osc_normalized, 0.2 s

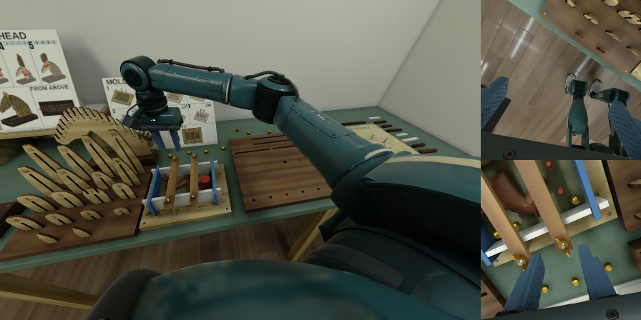R 551 -62 127, 0 0 -100, 52 86 -1, 38. L 438 325 298, 0 0 -100, 0 -100 0, 110. Base. Head -31 43. Camera 100 -43 439, 62 -38 -68, -52 -85 0

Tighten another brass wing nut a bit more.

[0.008, -0.001, -0.108, 0.005, 0.005, 0.077, 0.31, 0.000, 0.000, 0.000, 0.000, 0.000, 0.000, -1.00, 0.000, 0.000, 0.000, 0.000, 0.000]
